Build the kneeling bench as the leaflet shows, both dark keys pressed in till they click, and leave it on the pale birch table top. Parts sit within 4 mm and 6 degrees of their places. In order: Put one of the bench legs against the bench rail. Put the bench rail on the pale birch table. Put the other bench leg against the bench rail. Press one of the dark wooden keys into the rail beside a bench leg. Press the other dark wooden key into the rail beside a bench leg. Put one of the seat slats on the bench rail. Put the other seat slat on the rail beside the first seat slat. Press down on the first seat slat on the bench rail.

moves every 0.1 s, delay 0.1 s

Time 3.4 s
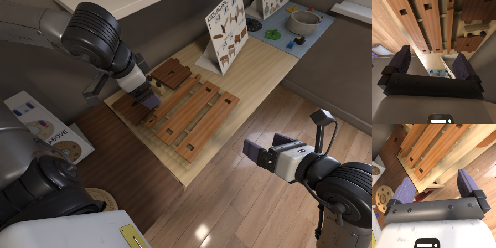C562 R549591285464563569593524527094e588623203 L472580320525595518449497586094e379534320 E544562

hold
R500499500 L500499500
R500496500e500496500 L500496500e500496500
R500491500e500491500 L500491500e500491500
R500487500e500487499 L500487500e500486500
R500483500e500483499 L500483500e500483500
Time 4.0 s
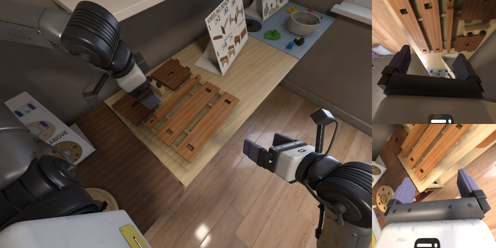C562 R549591285464563569593524527094e588623203 L472580320525595518449497586094e379534320 E544562

R500480500e500480500 L500480500e500480500
R500476500e501477502 L500476500e500478499
R500475500e501477502 L500475500e500478499
R500477500e500478501 L500477501e500478500
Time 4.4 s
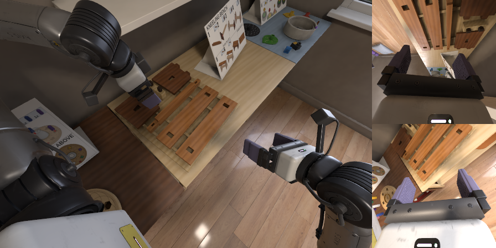C562 R549590285464563569593524527094e588623204 L472579319525595518449497586094e379534320 E544562

R500478500e500478500 L500478500e500478500
R500479500e500479500 L500479500e500478500
R500479500e500479500 L500479500e500479500
R500479500e500479500 L500479500e500479500
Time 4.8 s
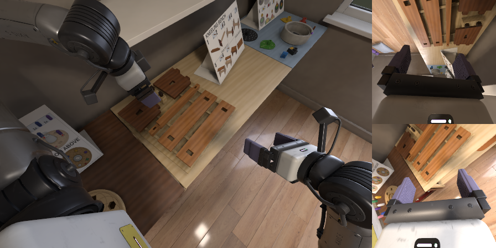C562 R549589284464563569593524527094e588622204 L472579320525595518449497586094e379533319 E544562

R500478500e500478500 L500479500e500479500
R500478500e500478500 L500478500e500478500
R500478500e500478500 L500478500e500478500
R500480500e500479500 L500480500e500479500
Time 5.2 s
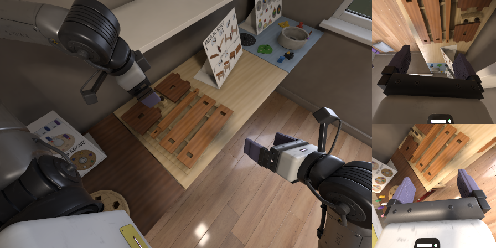C562 R549589284464563569593524527094e588622204 L471579320525595518449497586094e379533319 E544562

R500479500e500479500 L500479500e500479500
R500480500e500480500 L500480500e500479500
R500479500e500480500 L500479500e500480500
R500480500e500480500 L500480500e500480500
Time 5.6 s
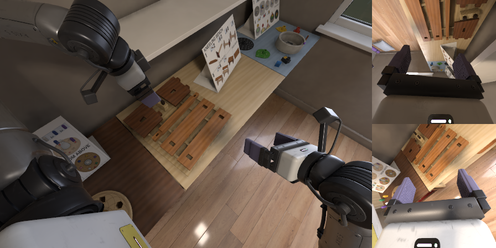C562 R549589284464563569593524527094e588622204 L472579320525595518449497586094e379533319 E544562

R500480500e500480500 L500480500e500480500
R500480500e500480500 L500480500e500480500
R500479500e500479500 L500479500e500480500
R500480500e500480500 L500480500e500479500
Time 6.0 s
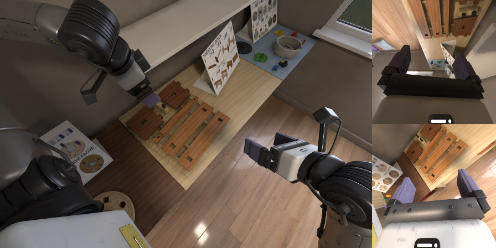C562 R549589284464563569593524527094e588622204 L471578320525595518449497586094e379533319 E544562

R500481500e500481499 L500482500e500480500
R500481500e500481499 L500481500e500481501
R500480500e500480500 L500479500e500480500
R500480500e500480500 L500480500e500480500
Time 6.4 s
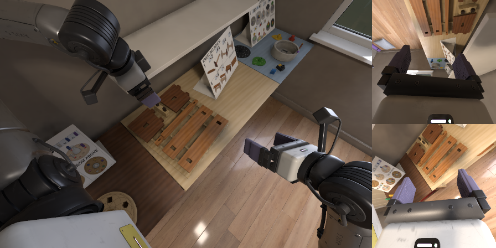C562 R549589284464563569593524527094e588622204 L471579320525595518449497586094e379533319 E544562

R500480500e500480500 L500480500e500480500
R500481500e500481499 L500481500e500480501
R500484500e499483497 L500484500e500481501
R500489500e498487497 L500489500e500486502
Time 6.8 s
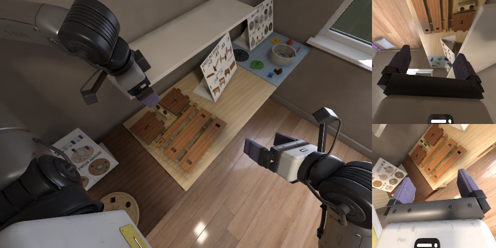C562 R549590284464563569593524527094e588622204 L472579320525595518449497586094e379533319 E544562

R500494500e499492498 L500494500e500492501
R500498500
hold
hold
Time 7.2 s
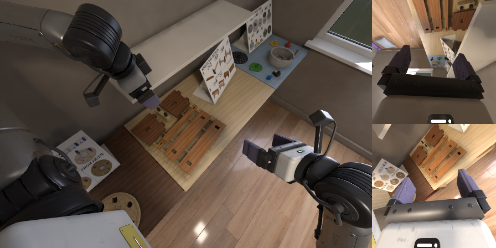C562 R549591285464563569593524527094e587623203 L472581320525595518449497586094e379534320 E544562

hold
R500499500 L500499500
hold
B501500505
B502500512
B502500520
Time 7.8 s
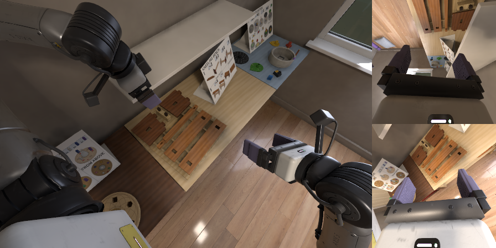C562 R549591285464563569593524527094e587623202 L472580320525595518449497586094e379534320 E544562

B503500528
B505500535
B506500542
B507499549
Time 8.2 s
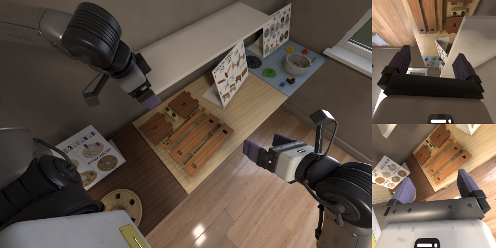C562 R549591285464563569593524527094e587623201 L472580320525595518449497586094e380534321 E544562

B508499555
B509499561
B509498566
B510497570
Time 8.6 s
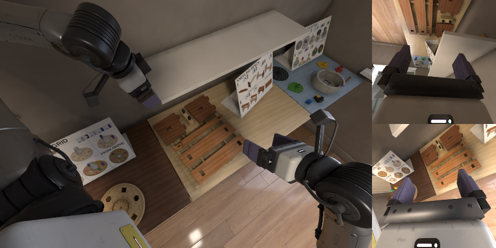C562 R549591285464563569593524527094e587623200 L471580320525595518449497586094e381534322 E544562

B511496574
B511496577
B511495580
B511494581
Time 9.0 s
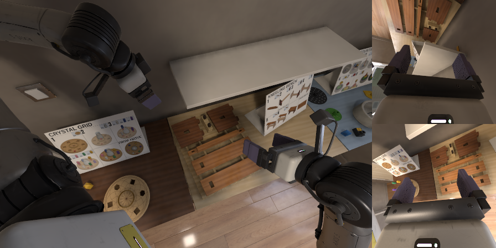C562 R549591285464563569593524527094e587623199 L472580320525595518449497586094e382534322 E544562

B512494582
B511493581
B510491580
B509491580
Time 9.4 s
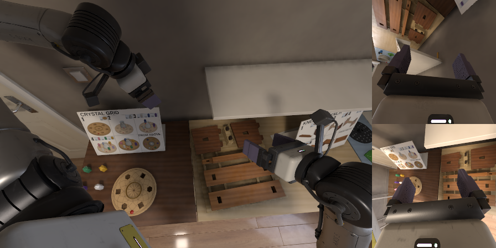C562 R549591285464563569593524527094e587623199 L471580320525595518449497586094e382535323 E544562

B509492577
B508492574
B506491570
B505492566
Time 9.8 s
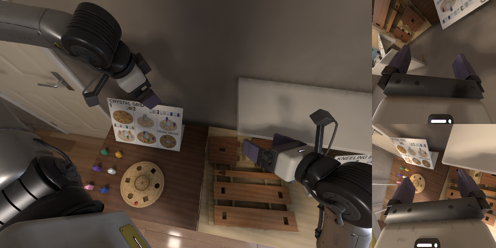C562 R549591285464563569593524527094e587623200 L472580320525595518449497586094e381535322 E544562

B505493560
B504493555
B503494549
B502495542
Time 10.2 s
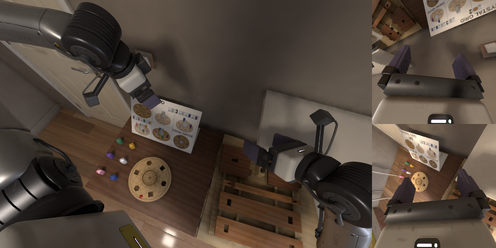C562 R549591285464563569593524527094e587623201 L472580320525595518449497586094e381534322 E544562

B501496535
B501497527
B501498520
B501498512
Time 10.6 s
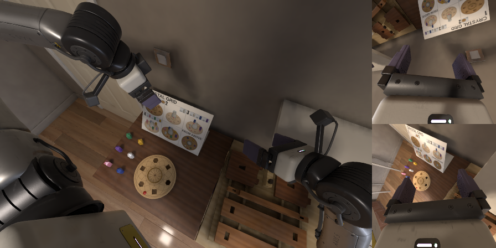C562 R549591285464563569593524527094e587623202 L472580320525595518449497586094e379534321 E544562

hold
hold
hold
hold
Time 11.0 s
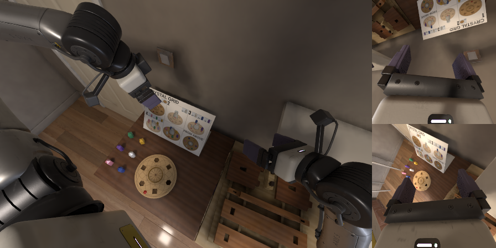C562 R549591285464563569593524527094e588623203 L472580320525595518449497586094e379534320 E544562

E497500
E480502
E450504
E416507
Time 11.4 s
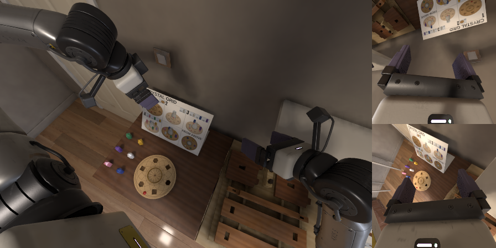C562 R547591287461563567592524531094e589623207 L468580318524595519445497584094e375534314 E542562

E388509
E374511
E375511
E392509
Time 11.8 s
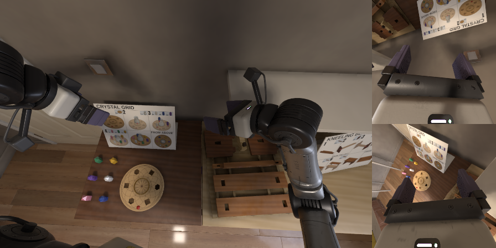C564 R517590303434563542568524570094e591623252 L432580296513595528413497549094e352533250 E514564

E423506
hold
hold
hold
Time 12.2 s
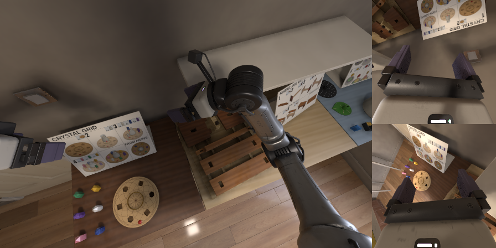C566 R494590306424563519542524588094e580622281 L416579271503595530402497519094e355533202 E496566

hold
hold
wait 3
L502502499499501498500
L507504499498501494500
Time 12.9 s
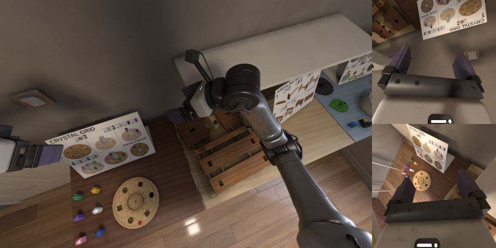C566 R493590306424563518541524588094e580622282 L416579270503595530402498518094e355533201 E495566

L512507498497502490500e498505500
L516509497495503486500e497507500
L520509497494503481500e496512501
L525508497494503477500e495515501
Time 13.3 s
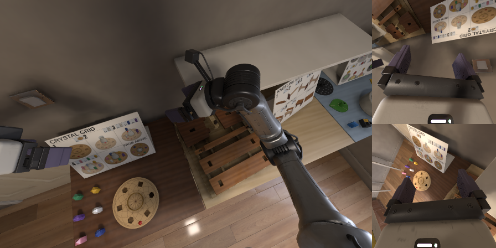C566 R493590306424563518541524588094e580622282 L422583269521595524404516521094e354535201 E495566

L528506498495502473500e495518500
L529503501495499469500e495521500
L528498505495496466500e494524499
L525494510495493465500e494526500
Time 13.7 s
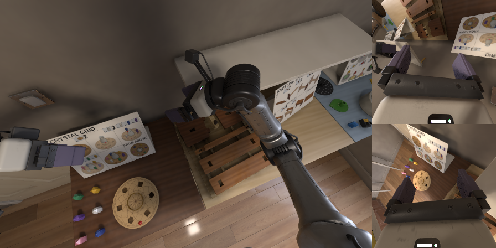C566 R493590306424563518541524588094e580622282 L434585269559579516420557519094e352543201 E495566

L520492517496488464500e495528500
L511493524495483464500e495529498
L501496531494478465500e495530496
L491503537493473468500e497532497
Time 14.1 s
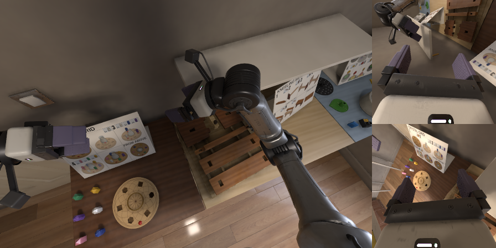C566 R493590306424563518541524588094e580622282 L441582278588540528459591500094e350554201 E495566

L480514540490468472500e499533497
L471529539486466477500e501532494
L465544534482465483500e501530495
L463558525478466488500e502531493
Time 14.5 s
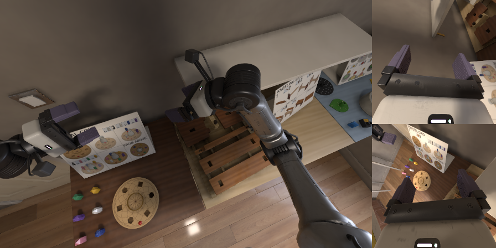C566 R493590306424563518541524588094e580622282 L431590294575515564503596474094e349567200 E495566

L464570513474468492500e503529493
L465586501468469495500e504530493
L474586486467475498500e505528493
L482583473466481500500e506525493
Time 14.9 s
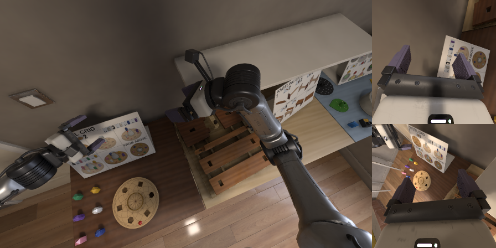C566 R493590306424563518541524588094e580622282 L416622298543540581532577445094e350581197 E495566

L489580462465486501500e506523493
L496572455466490501500e506521494
L502562451468494501500e506519494
L507550451471497500500e506516495
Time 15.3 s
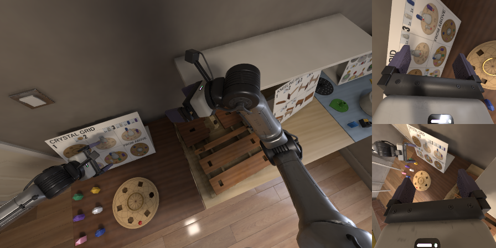C566 R493590306424563518541524588094e580622282 L413656281528577557544542421094e353591193 E495566

L509540453474499499500e505514495
L509530459478500499500e505513496
L509522466482501498500e504510497
L507515475487502498500e503507498
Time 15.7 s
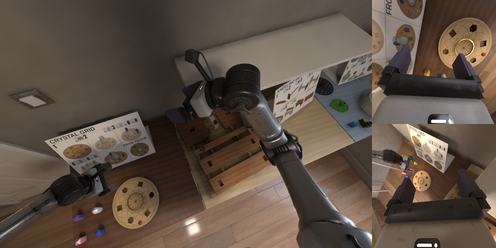C566 R493590306424563518541524588094e580622282 L416673261529592526546510412094e355598191 E495566

L504509484491501499500
L502503492
hold
L500500500
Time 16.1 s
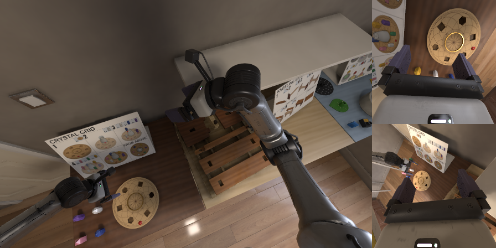C566 R493590306424563518541524588094e580622282 L418676255531594515545500411094e356600190 E495566

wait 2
R506510496502498497461
R513522493504496495500
R519534490505494492500
R521542489506493490500
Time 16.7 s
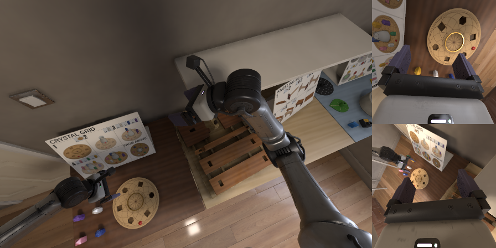C566 R496594304426565518539520590094e584624279 L418676255531594515545500411094e356600190 E495566

R521547491507492489500
R521549494507491489500
R521551497507491488500
R520551499506491488500
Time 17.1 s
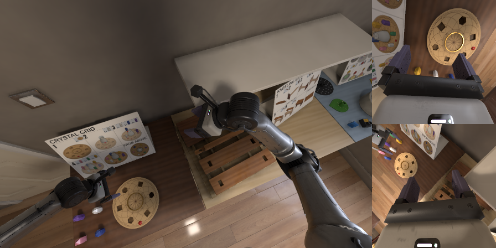C566 R505614301435574516529505595068e597628269 L418676255531594515545500411094e356599190 E495566

R519551502506491488500
R519551505506491488500e515504482
R519550507505491488500
R519550509504492488500
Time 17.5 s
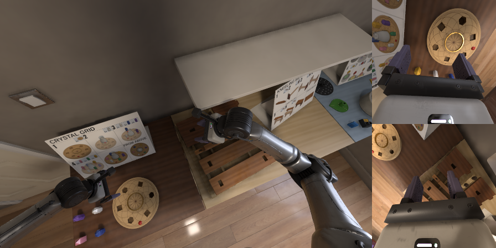C566 R514637301447584516515491598055e606630261 L418676255531594515545500411094e356600190 E495566

R519548512504492487500
R520548514503491486500
R519547517502491486500
R519546520502492485500
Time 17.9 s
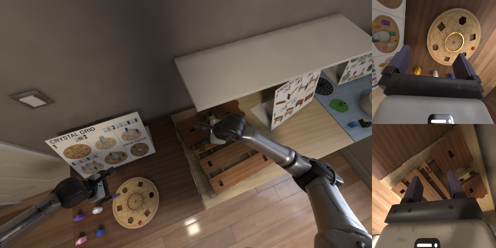C566 R522660306463592514499484599055e609630258 L418676255531594515545500411094e356600190 E495566

R519544523501492485500
R518543525500492485500
R516542528499493484500
R513540530498493484500
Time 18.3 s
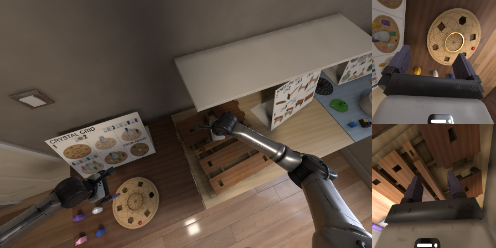C566 R531680316483598512483485597055e604629262 L418676255531594516545500411094e356600190 E495566

R510537533497494484500
R508534532496495485500
R504525526497496488500
R501517518498497492500
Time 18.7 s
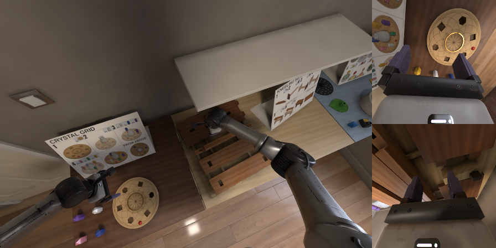C566 R536697330506600506471496596055e589629272 L418676255531594516545500411094e356600190 E495566

R500509509499499496500
hold
hold
hold
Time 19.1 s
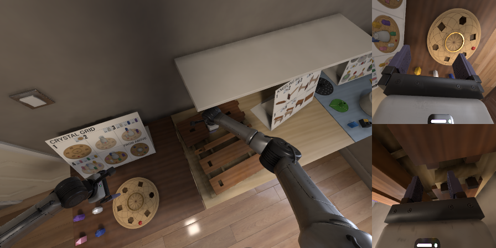C566 R536702335513599504468500595055e581629276 L418676255531594516545500411094e356600190 E495566

hold
hold
hold
R501509501
R503519501
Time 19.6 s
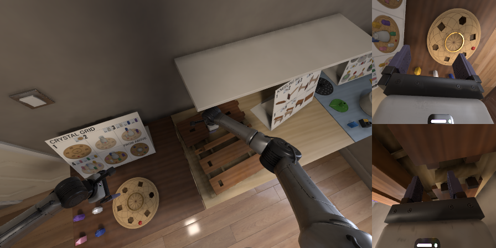C566 R536702335513599504469500595055e582629276 L418676255531594515545500411094e356600190 E495566

R503525500
R503525500
R503520501
R502514501
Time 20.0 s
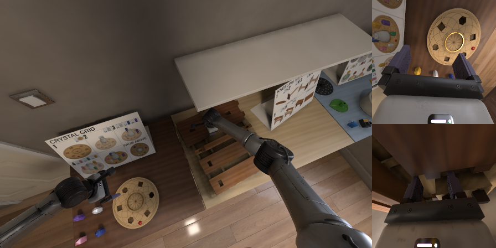C566 R538713335513599504469500595055e577631275 L418676255531594515545500411094e356600190 E495566

R501506500
hold
hold
R500500501
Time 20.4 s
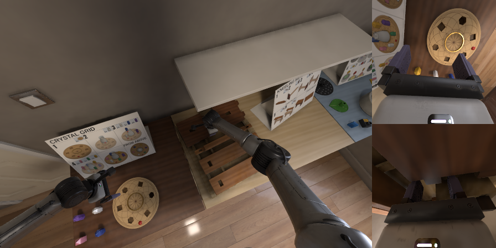C566 R538715335513599504469500595055e575632275 L418676255531594515545500411094e356600190 E495566

hold
hold
R500500500500500500497
hold
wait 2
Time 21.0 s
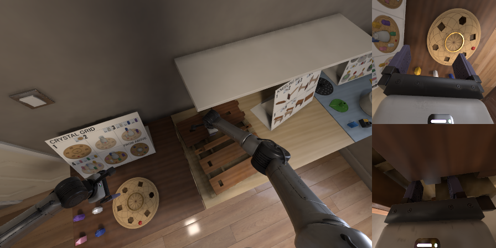C566 R538715335513599504469500595055e574632275 L418676255531594515545500411094e356600190 E495566

R500500500500500500497
R500500500500500500497
R500500500500500500497
R500500500500500500497
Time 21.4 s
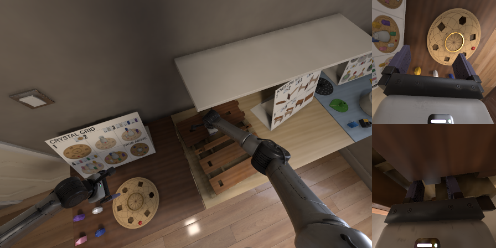C566 R538715335513599504469500595047e574632275 L418676255531594515545500411094e356600190 E495566

R500500500500500500497
R500500500500500500497
R500500500500500500497
R500500500500500500497
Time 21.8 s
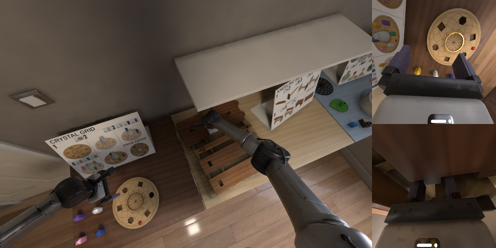C566 R538715335513599504469500595041e574632275 L418676255531594515545500411094e356600190 E495566

R500500500500500500497
R500500500500500500497
R500500500500500500497
R500500500500500500497
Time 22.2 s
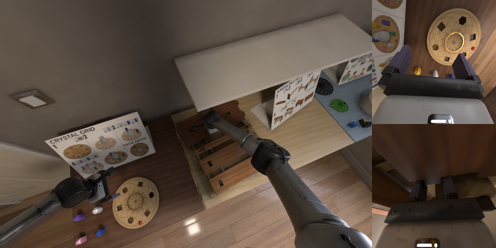C566 R538715335513599504469500595036e574632275 L418676255531594515545500411094e356600190 E495566

R500500500500500500497
R500500500500500500497
R500500500500500500497
R500500500500500500497
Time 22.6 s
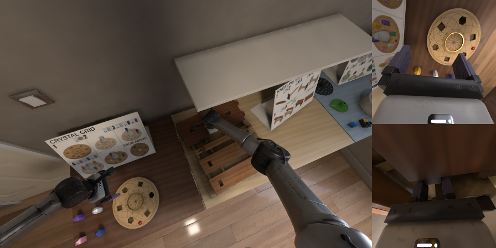C566 R538715335513599504469500595030e574632275 L418676255531594515545500411094e356600190 E495566

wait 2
R499498500
R497490499501500502500
R495480499501499504500e517500496
R494473498501499505500
R491470496502499505500
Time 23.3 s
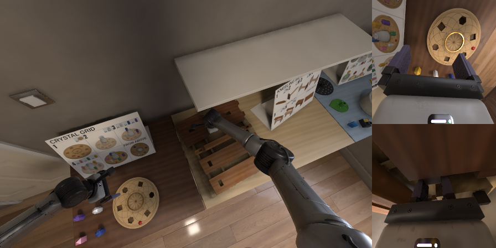C566 R537711335511599505468498595030e578631274 L418676255531594515545500411094e356600190 E495566

R488470494502499505500
R486471493501499505500
R483472492501498505500
R481473492501497505500
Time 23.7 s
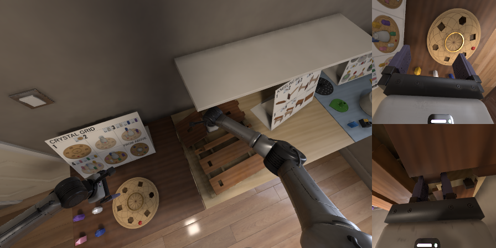C566 R532698333503600508467493594030e586629273 L418676255531594515545500411094e356599190 E495566

R479476490501498505500
R477478489501498504500
R475480488501497502500
R474483489501497502500
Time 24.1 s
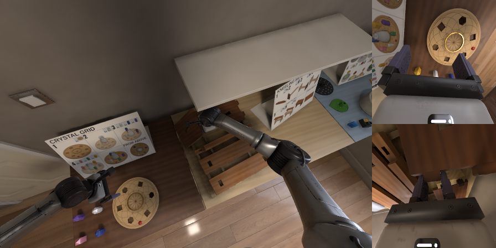C566 R523687328497599510464489593030e588628273 L418676255531594515545500411094e356600190 E495566

R477488490501497501500
R483492492
R490496495500499501500
hold
